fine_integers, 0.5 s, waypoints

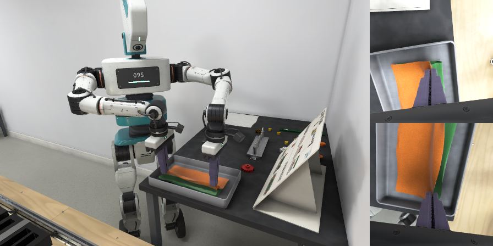R 480 49 50, -8 7 -99, 73 -67 -10, 2. L 619 205 51, 4 -4 -100, 74 -67 5, 2. Base. Camera 1258 -55 538, -91 23 -35, 25 97 -3
47972,4911,4988,-27901,-12309,645,243,61850,20538,5142,28318,12484,287,205,0,0,0

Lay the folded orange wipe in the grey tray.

48969,3961,3063,-27583,-12178,829,0,62815,19770,3181,28306,12471,373,155,-3,4,4
